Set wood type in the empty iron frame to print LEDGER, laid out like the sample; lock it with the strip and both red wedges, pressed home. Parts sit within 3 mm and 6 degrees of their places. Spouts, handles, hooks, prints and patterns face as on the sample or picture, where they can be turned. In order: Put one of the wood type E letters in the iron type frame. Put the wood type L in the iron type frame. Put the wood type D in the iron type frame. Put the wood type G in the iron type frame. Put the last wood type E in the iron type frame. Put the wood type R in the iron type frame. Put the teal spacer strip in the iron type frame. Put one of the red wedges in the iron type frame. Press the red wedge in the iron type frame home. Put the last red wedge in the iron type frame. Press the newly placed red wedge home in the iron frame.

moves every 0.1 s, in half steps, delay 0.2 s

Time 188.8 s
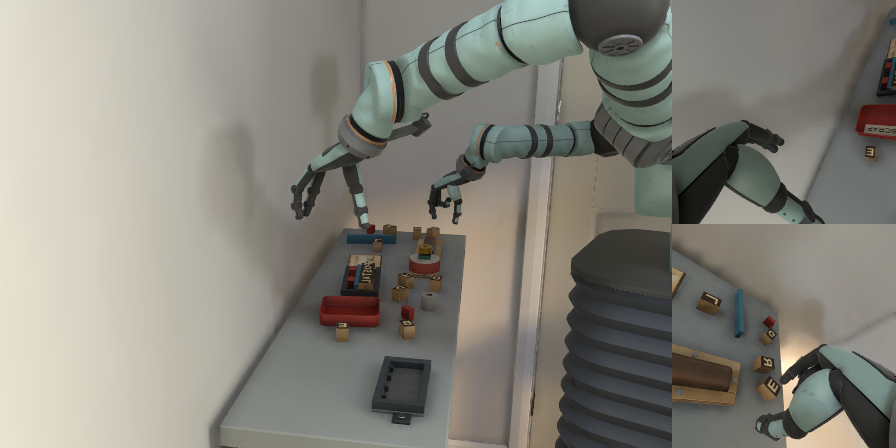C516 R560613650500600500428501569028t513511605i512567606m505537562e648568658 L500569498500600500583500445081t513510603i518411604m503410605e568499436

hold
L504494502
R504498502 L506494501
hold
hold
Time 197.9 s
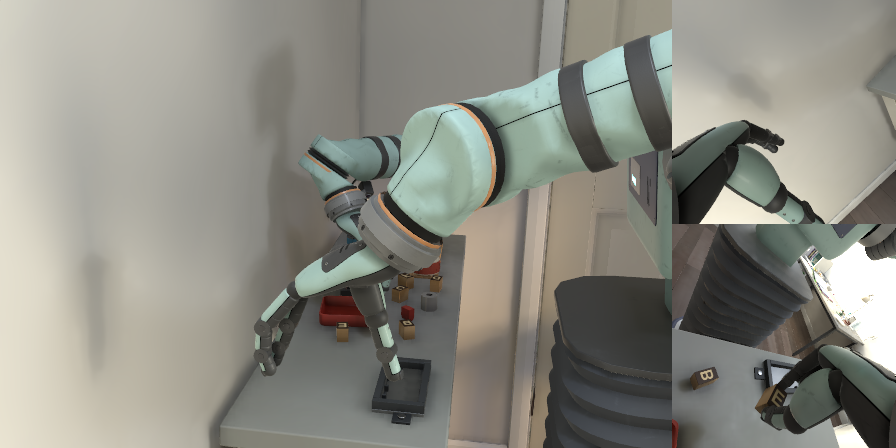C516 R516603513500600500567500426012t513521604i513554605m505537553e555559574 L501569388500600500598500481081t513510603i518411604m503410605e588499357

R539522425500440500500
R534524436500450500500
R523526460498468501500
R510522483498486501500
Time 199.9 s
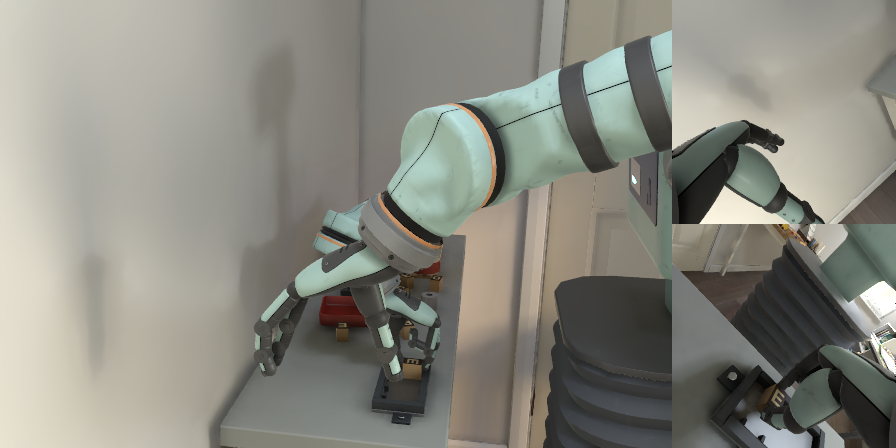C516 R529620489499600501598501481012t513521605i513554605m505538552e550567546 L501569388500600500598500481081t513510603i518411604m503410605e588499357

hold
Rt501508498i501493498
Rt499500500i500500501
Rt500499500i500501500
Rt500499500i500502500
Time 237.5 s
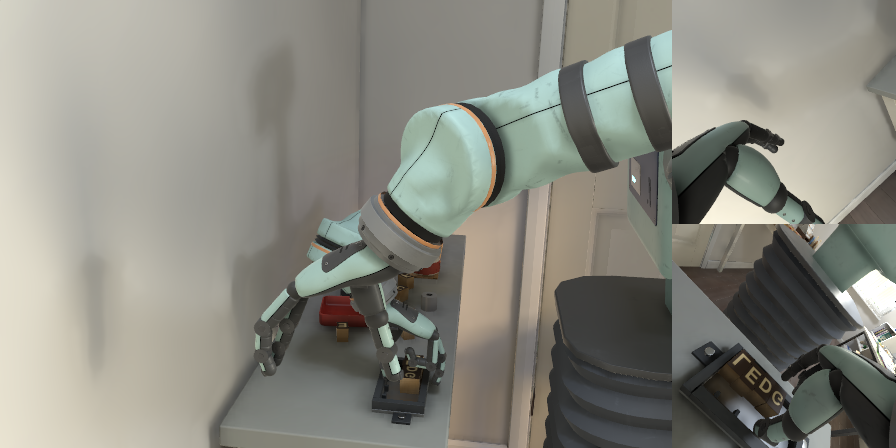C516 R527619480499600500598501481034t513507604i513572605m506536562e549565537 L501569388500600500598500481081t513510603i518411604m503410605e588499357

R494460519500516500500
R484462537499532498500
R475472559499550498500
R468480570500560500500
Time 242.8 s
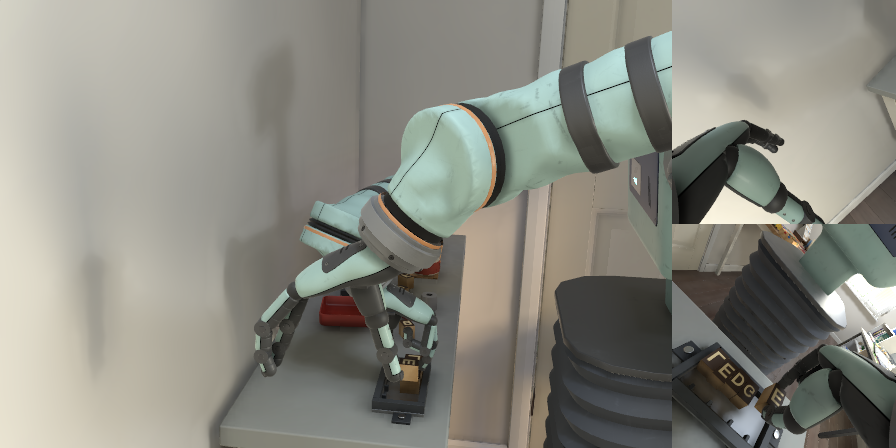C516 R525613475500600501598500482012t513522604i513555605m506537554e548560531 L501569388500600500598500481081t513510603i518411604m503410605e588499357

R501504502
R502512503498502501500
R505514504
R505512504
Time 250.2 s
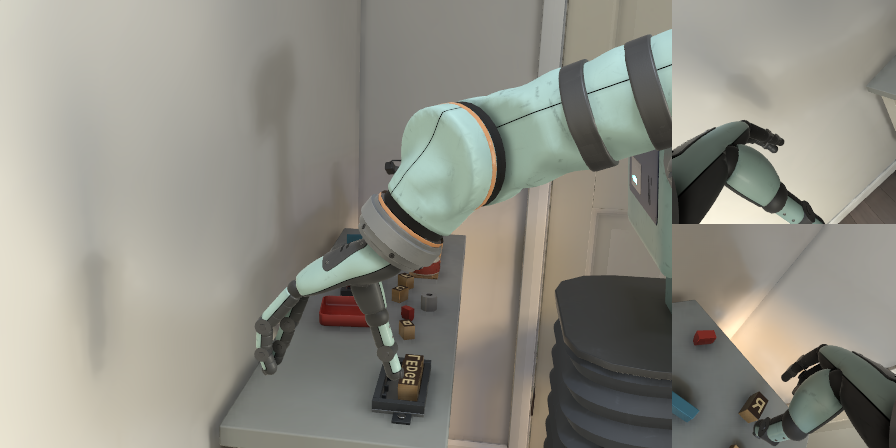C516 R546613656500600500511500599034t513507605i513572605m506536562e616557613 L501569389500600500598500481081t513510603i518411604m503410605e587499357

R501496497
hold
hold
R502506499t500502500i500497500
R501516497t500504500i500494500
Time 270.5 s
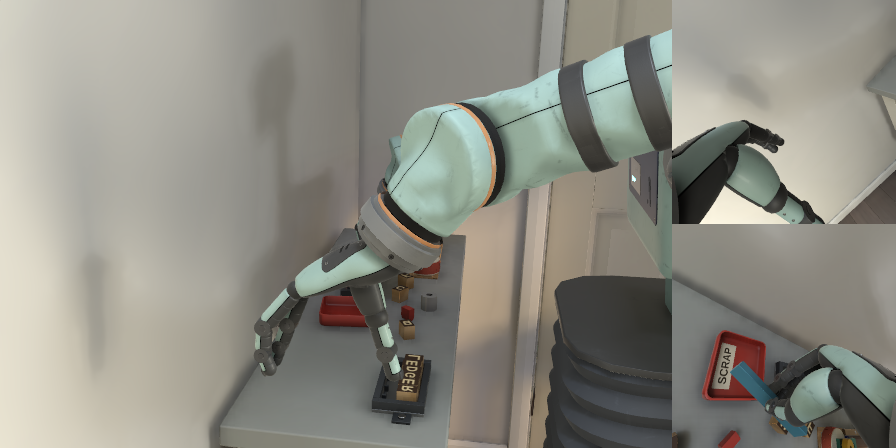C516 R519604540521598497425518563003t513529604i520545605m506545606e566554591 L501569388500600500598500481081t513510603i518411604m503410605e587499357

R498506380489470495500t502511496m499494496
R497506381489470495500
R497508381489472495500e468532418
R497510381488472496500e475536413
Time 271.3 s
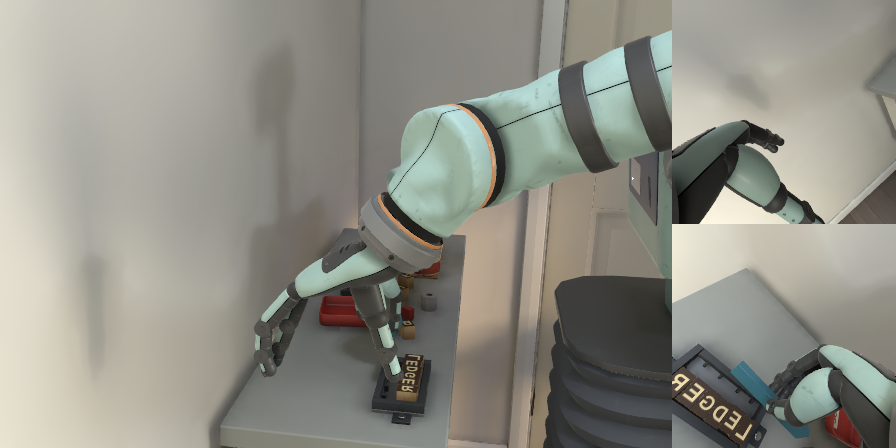C516 R519609488531595495408532523003t513529604i520545605m505545605e552566556 L501569388500600500598500481081t513510603i518411604m503410605e587499357

R501518487
hold
hold
R501496502498500501500
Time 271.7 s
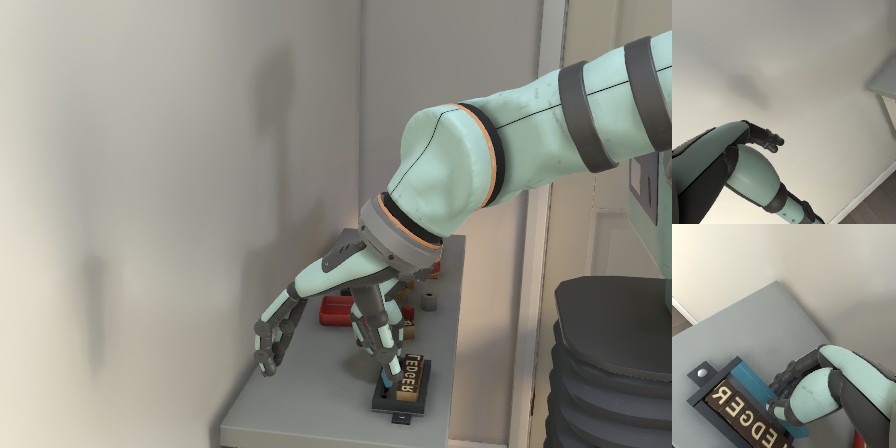C516 R519614483532594494407533518003t513529604i520545605m505545605e552569552 L501569388500600500598500481081t513510603i518411604m503410605e588499357

hold
Rm499495498
hold
hold
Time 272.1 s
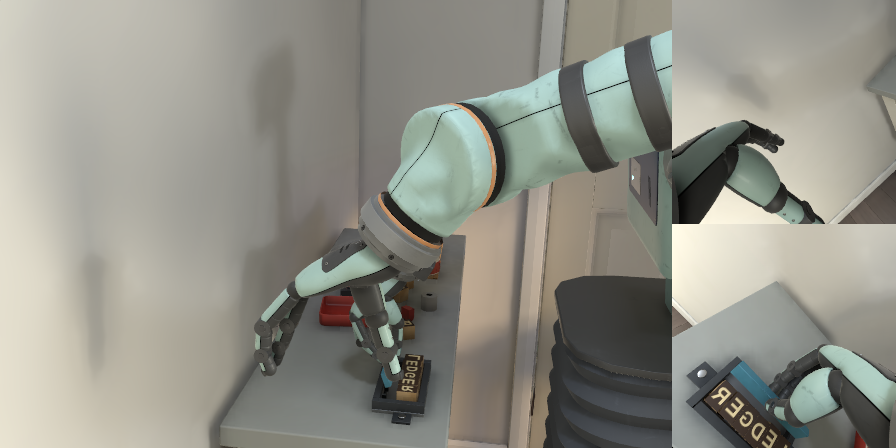C516 R518613483532594494407533517003t513529604i520545605m505545605e552569552 L501569388500600500598500481081t513510603i518411604m503410605e588499357

R503496505
hold
hold
R503498501
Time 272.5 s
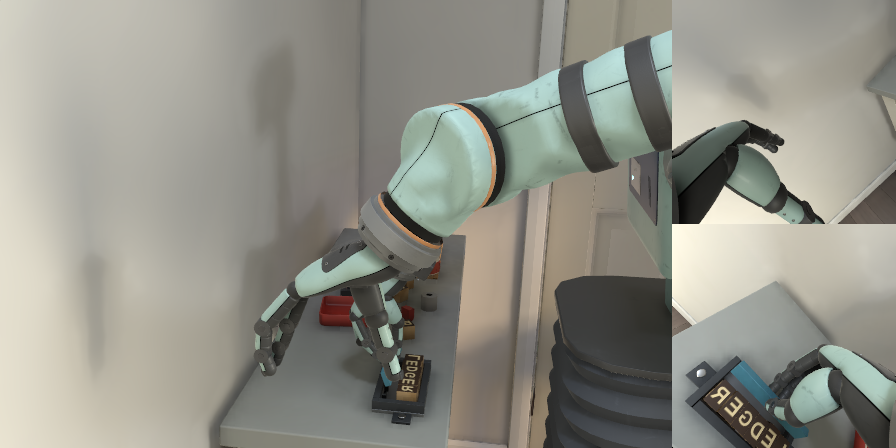C516 R519613483532594494407533517003t513529604i520545605m505545605e552569553 L501569388500600500598500481081t513510603i518411604m503410605e587499357

R504506502501496502500
R505514504501494504500
R504514502
R504514502
R504512502
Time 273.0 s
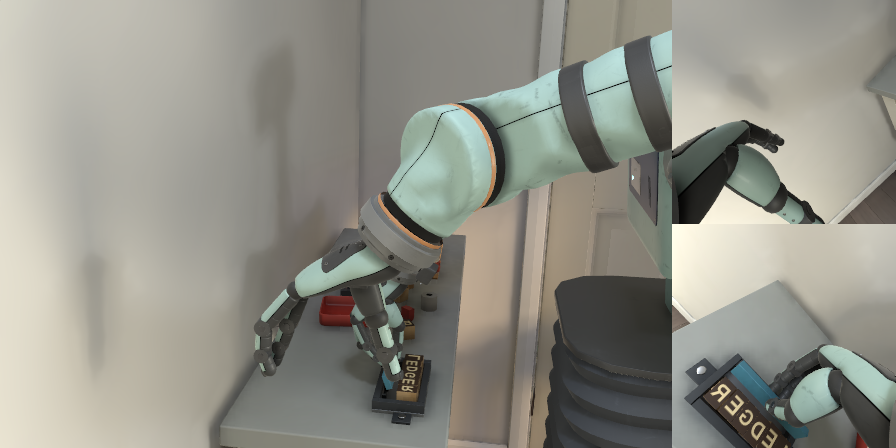C516 R519615483531595495406531515003t513529604i520545605m505545605e553570553 L501569388500600500598500481081t513510603i518411604m503410605e587499357

R503510501
R501508502
R501506502
hold
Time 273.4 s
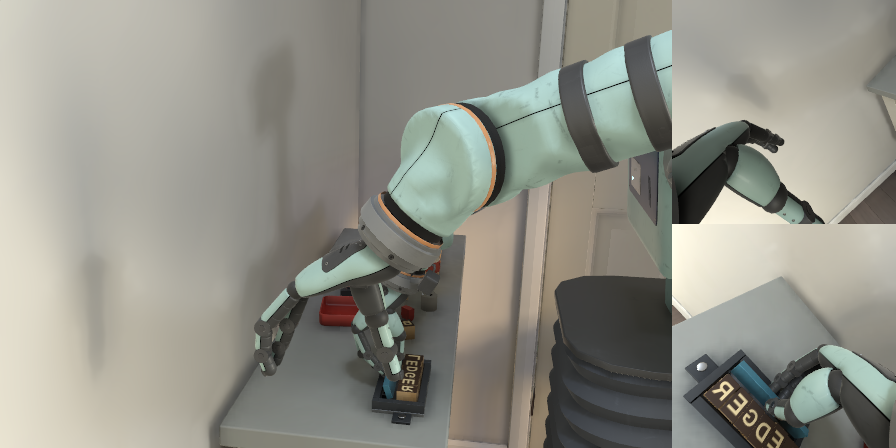C516 R519619483531595495406531515003t513529604i520545605m505545605e554573553 L501569388500600500598500481081t513510603i518411604m503410605e587499357

hold
Rt500509497i499496498m500496498
Rt500503499i499498499m500499499
Rt500499500i500501500m500501500
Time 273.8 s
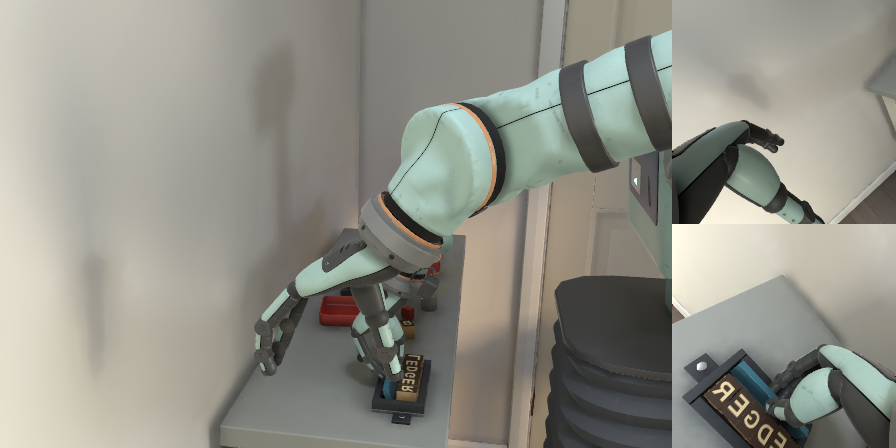C516 R519620483531595495406531515003t513529604i520545605m505545605e554573553 L501569388500600500598500481081t513510603i518411604m503410605e587499357

Rt500499500
Rt500499500i500503500m500502500
Rt500498500i500503500m500503500
R501496502i500503500
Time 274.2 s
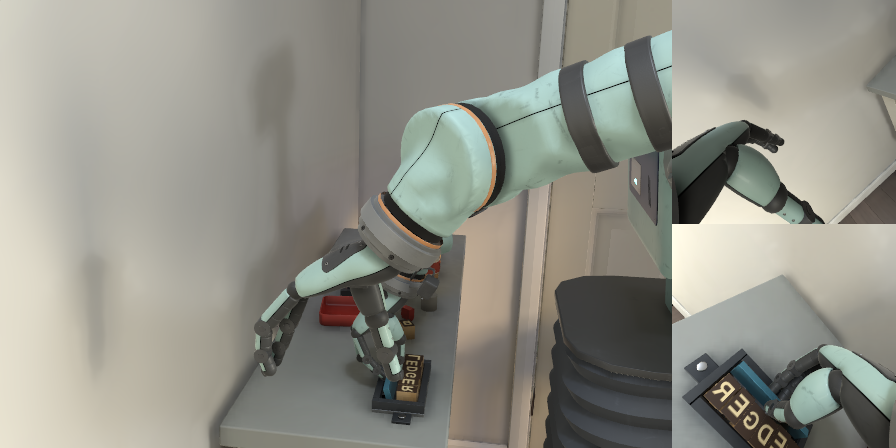C516 R519620483531595495406531515006t513527604i520545605m505546605e554573553 L501569388500600500598500481081t513510603i518411604m503410605e587499357

R499494503t501498500i501503501
R499492503498500494500
R498488501498500489500t500501500i500503500m500502500
R498488501497500485500t499502500m500503500
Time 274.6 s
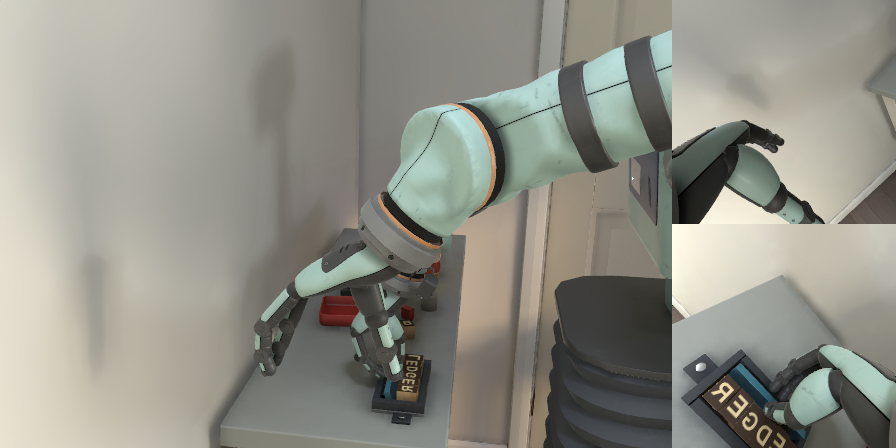C516 R518619484531595495406532515011t513525604i521549605m505549605e554572553 L501569388500600500598500481081t513510603i518411604m503410605e587499357

R499488503496500483500
R501490502
hold
R503496501500500500500
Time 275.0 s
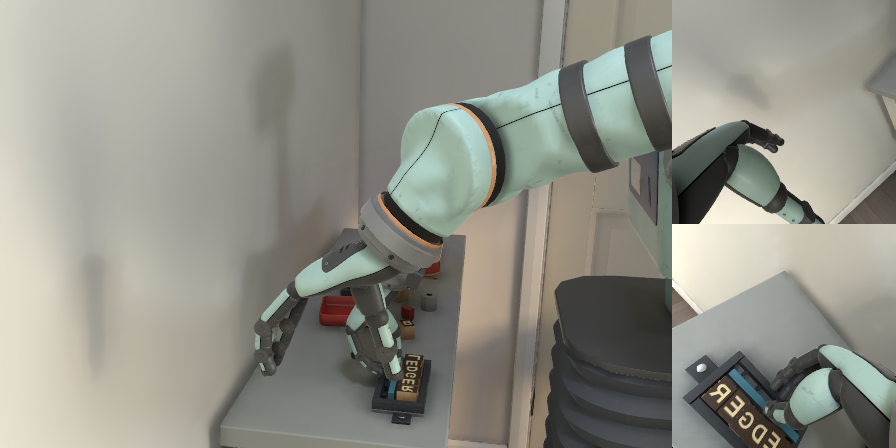C516 R518617484541591493410542514012t513527604i520551605m505551605e553570552 L501569388500600500598500481081t513510603i518411604m503410605e587499357

hold
Rt500497500i500504500m501503500
R512496499501502497500t500492500i500508500m501508500
R521494498500504493500
R518496498m500505500
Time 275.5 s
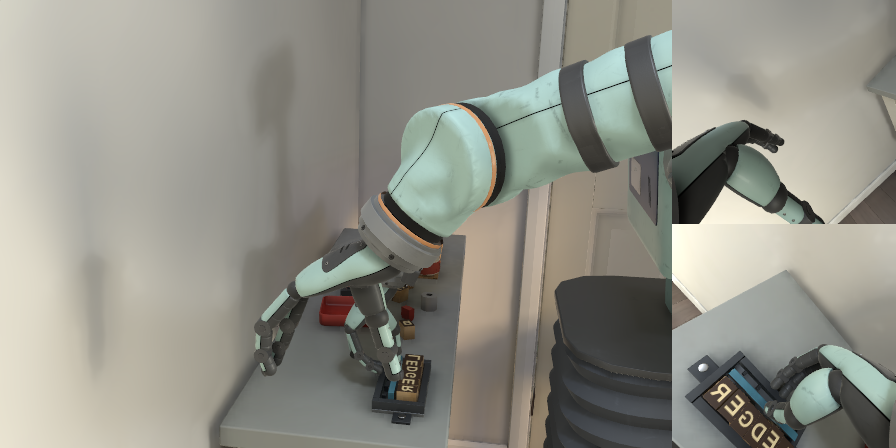C516 R518617484542590493411543515015t513525604i520553605m505553605e553570552 L501569388500600500598500481081t513510603i518411604m503410605e588499357

R513502498
R513504498
R512504499
R512504499
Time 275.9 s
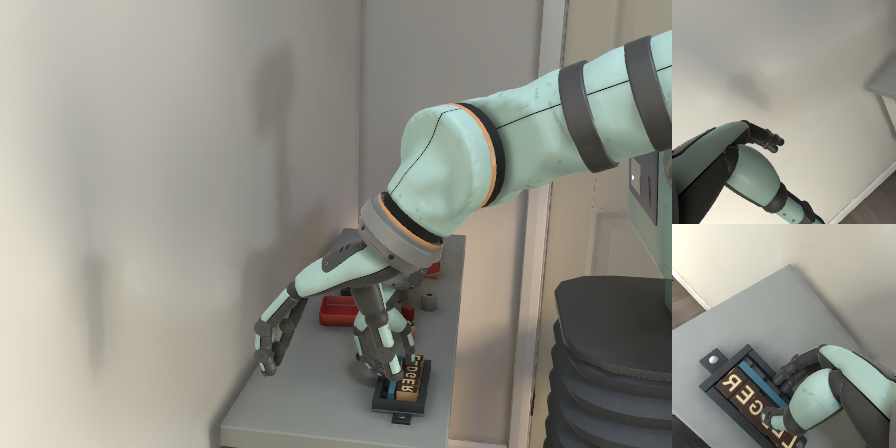C516 R522617483544589492412545516027t513519604i520559605m506560605e553570552 L501569388500600500598500481081t513510603i518411604m503410605e588499357

R510502500
R508500502
R508500502
hold
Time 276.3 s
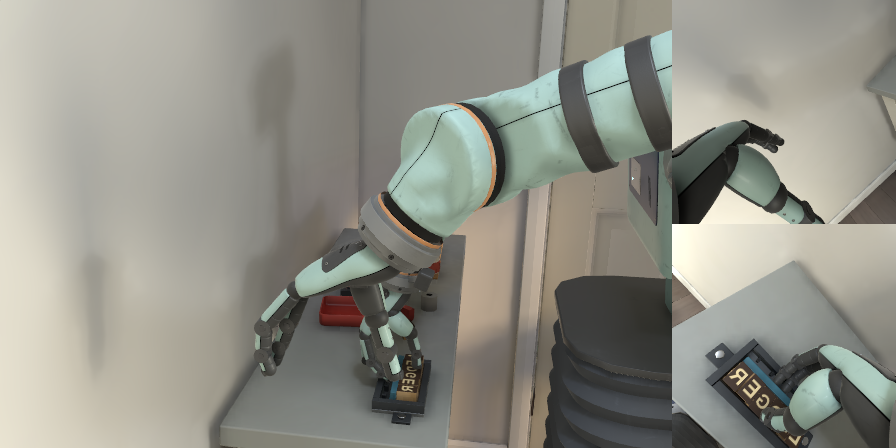C516 R524618483544589492412545516027t513519604i520559605m506559605e553571552 L501569388500600500598500481081t513510603i518411604m503410605e587499357

hold
R503498501
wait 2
R499496503m500501501
R498494504499502498500
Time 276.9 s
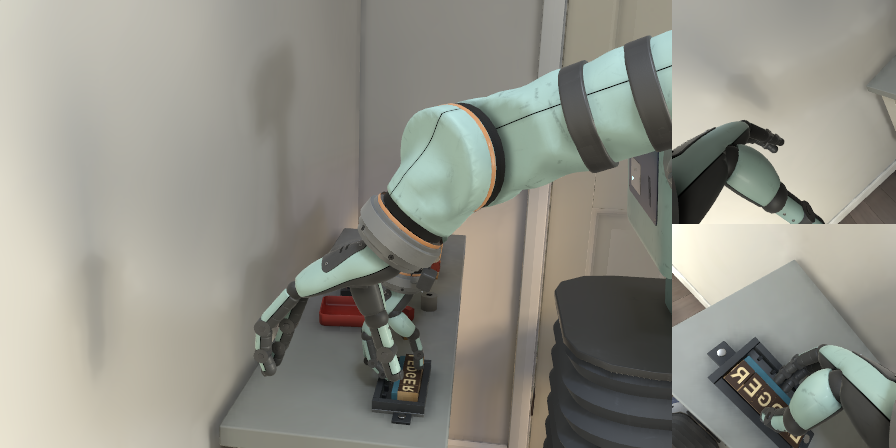C516 R524619482544589492412545516027t513519604i520559605m505559605e554571552 L501569388500600500598500481081t513510603i518411604m503410605e587499357

R498484504
R501474502498500501500
R503468501500500507500e494490502
R506468501505500514500m500499499e494490502
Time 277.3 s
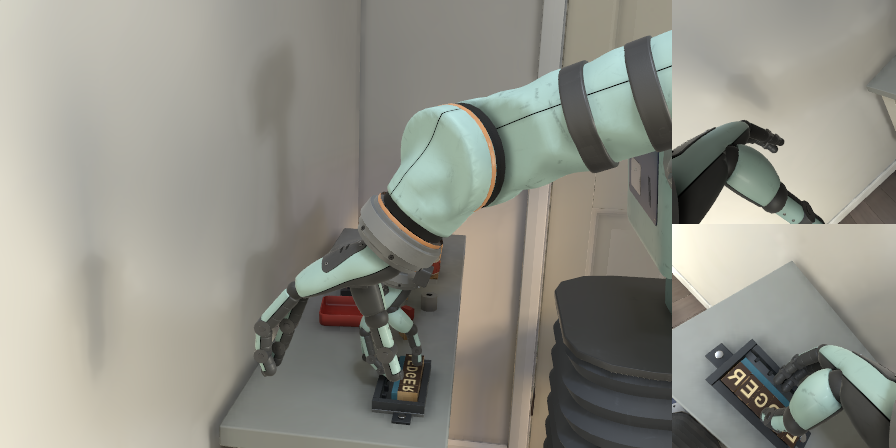C516 R524616483545589491413546516028t513519604i520559605m506560606e553571553 L501569388500600500598500481081t513510603i518411604m503410605e587499357

R507474500506500527500
R509478499507500539500
R512484499509500545500
R510488500510500544500
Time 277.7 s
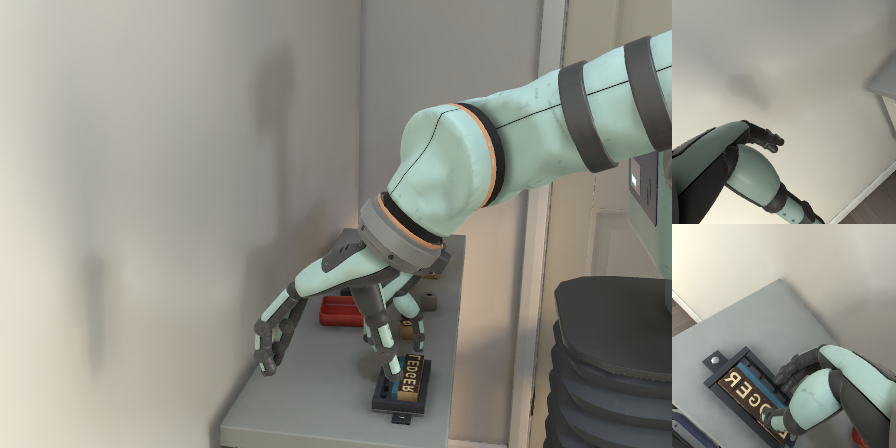C516 R524611483526596494405527518028t513519604i520559605m505559605e552568554 L501569388500600500598500481081t513510603i518411604m503410605e588499357

R507490500507498532500
R507492500504498519500
R506496501502500511500
hold
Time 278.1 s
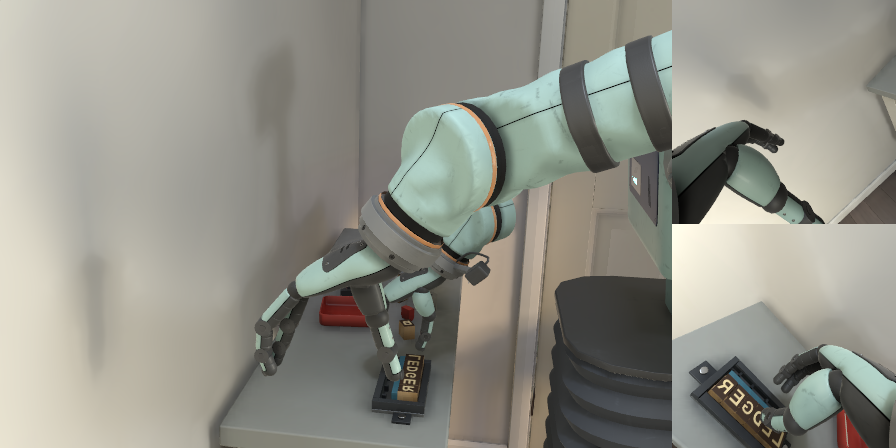C516 R524609482501600499402501518028t513519604i520559605m505559605e552568554 L501569388500600500598500481081t513510603i518411604m503410605e587499357

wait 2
Rt500497501i499505501m500497499
Rt500488502i497514502m499486489
Rt500478501i496523501m499479474
Rt500476498i495523497m500482467
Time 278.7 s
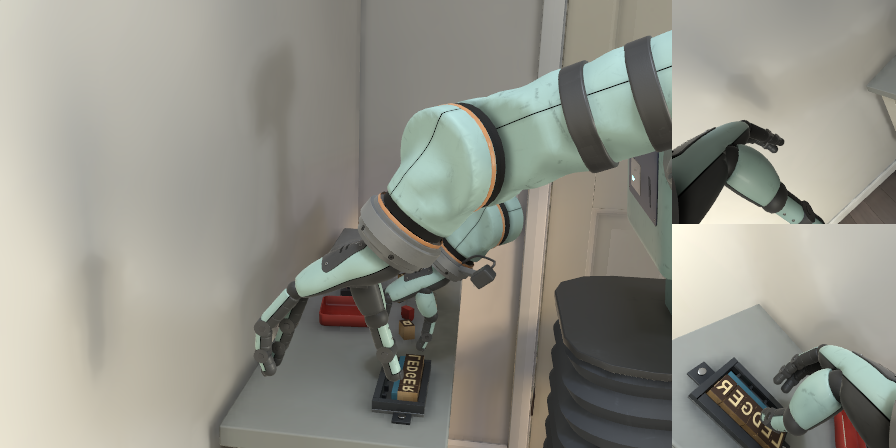C516 R524609483500600500402500518029t513518604i520560605m505559605e552568554 L501569388500600500598500481081t513510603i518411604m503410605e587499357

Rt500482497i495515496m501492474
Rm501498484
Rm500500492
hold
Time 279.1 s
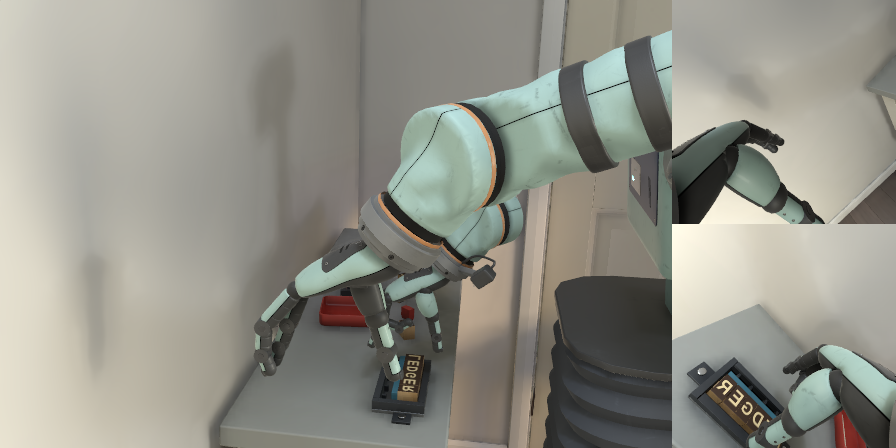C516 R524609483500600500402500518056t512492604i514585605m505537569e552568554 L501569388500600500598500481081t513510603i518411604m503410605e587499357

Rm500500498
R502498503t501502501i500497500
R505496514500504500500t501508501i500492500
R506494530500508500500t500511501i500490500
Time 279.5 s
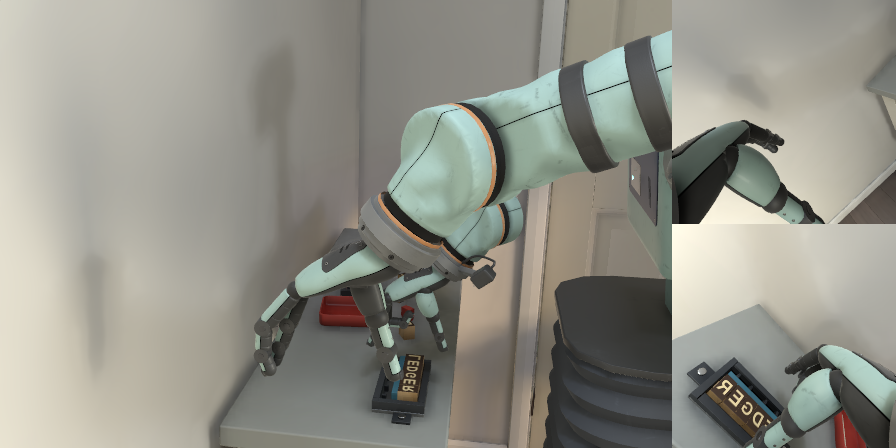C516 R524609483500600500402500518059t512490603i513585605m505537563e552568554 L501569388500600500598500481081t513510603i518411604m503410605e587499357

R510490554500516500500t500511501i500492499
R514486578500522500500t500509499i500492499
R516486598500528500500t500507499i500496500
R517488610502532499500t500499500
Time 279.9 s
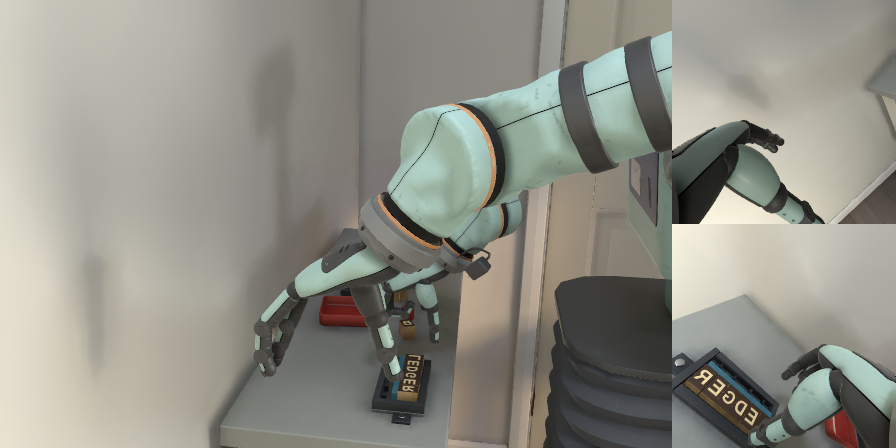C516 R526608494500600499404500529039t513503605i513572605m505537563e554568562 L501569388500600500598500481081t513510603i518411604m503410605e587499357

R519494613502534499500t500503500i500493500m500500499
R517498614502534499500t500501500i500498500m500500499
R517504614502534499500t500503500m500500501
R518510611502534499500t500503500m500500501e556488571
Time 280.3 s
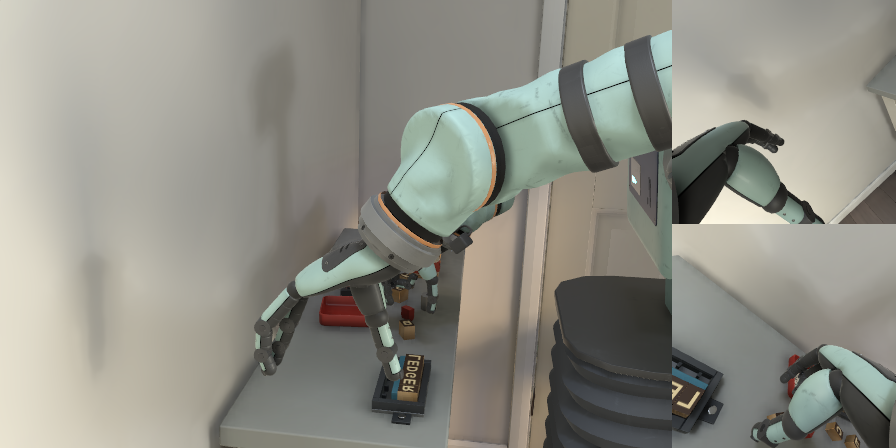C516 R528606515500600499412500548034t513505605i513567605m505537562e558565575 L501569388500600500598500481081t513510603i518411604m503410605e588499357

R517516600500530500500t500501500e558498560
R514522585500526500500t500503500i500496500m500500499e553500549
R509522556502516499500t500501500i500501500
R505520528503508501500t500503500i500498500
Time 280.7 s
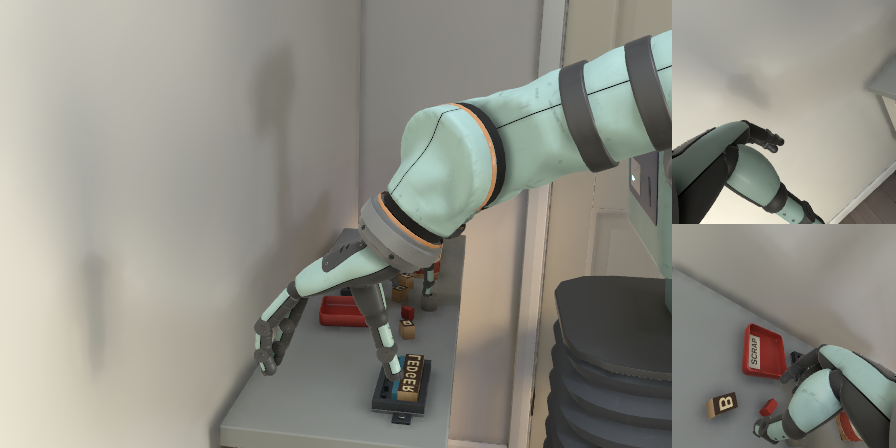C516 R531610539500600499428501569031t513508605i513567605m505537563e573562594 L501569388500600500598500481081t513510603i518411604m503410605e587499357

R504512509t500501500i500502500
Rm500500501
hold
hold
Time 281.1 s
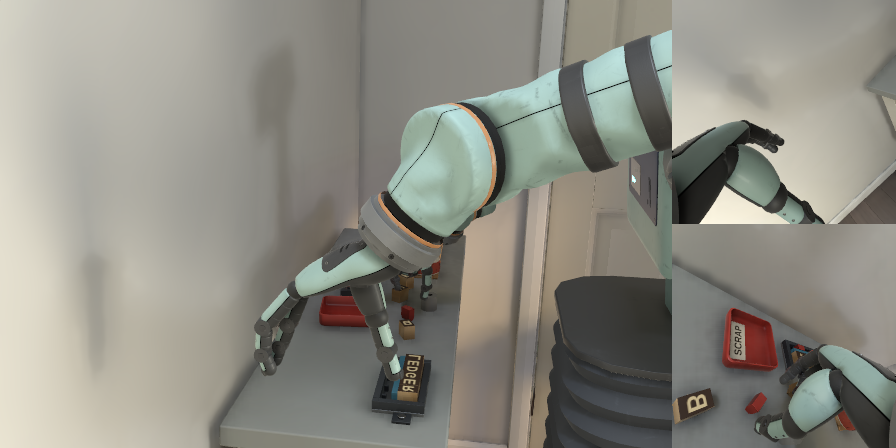C516 R532613543500600500430500572029t513510605i513567605m505536562e575563596 L501569388500600500598500481081t513510603i518411604m503410605e587499357

R501508502500508500500t500503500i500497500
R498518501500514500500t500505500i500495500
R498522501500512500500i500495500
R500524500500508500500t500505500i500495500
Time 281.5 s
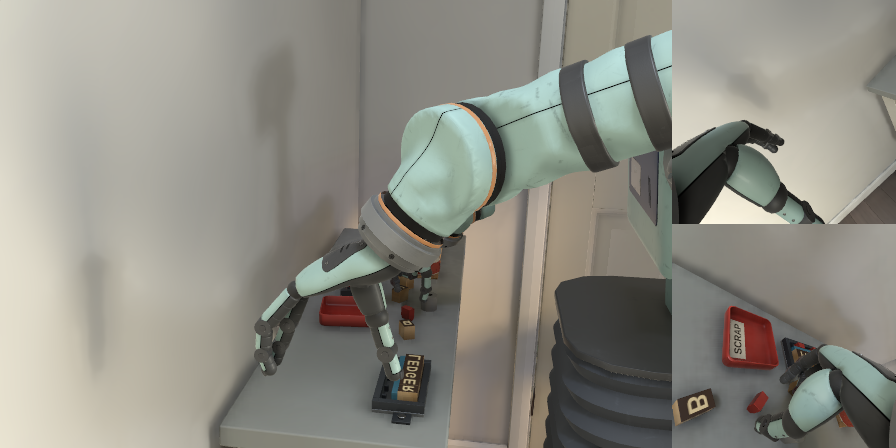C516 R531616543500600500434500575026t513512605i513565606m505536563e574564594 L501569388500600500598500481081t513510603i518411604m503410605e587499357

R503522501498504501500t500505500i500494500
R503516501i500495500
R503508501500500500500t500505500i500494500
R503502501t500505500i500494500
